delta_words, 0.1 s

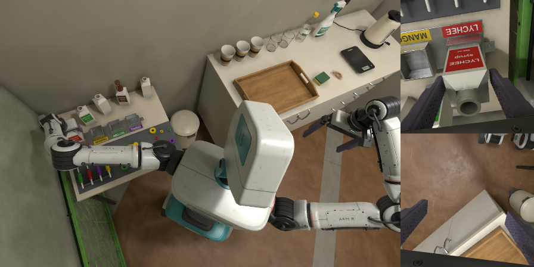R 561 709 292, 0 100 0, -91 0 41, 128. L -561 1126 451, -11 97 23, -90 0 -43, 72. Base. Camera 1231, 11 91 39, 99 -12 0

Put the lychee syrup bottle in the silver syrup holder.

R right 0 L right 0 tipaway 0 open 3 B500500500
